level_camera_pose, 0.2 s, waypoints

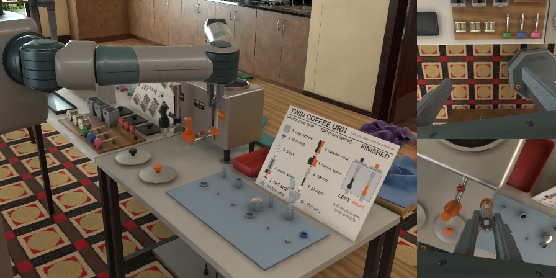R 26 529 1490, 0 100 0, 79 0 -62, 25. L -650 359 1811, 0 100 0, 71 0 -71, 128. Base. Camera 790, 0 41 91, 100 -1 0
R507632623500600500579500438025 L338590703500600500571500429128 B500500500

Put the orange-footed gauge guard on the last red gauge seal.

R498632635500600501582500443000
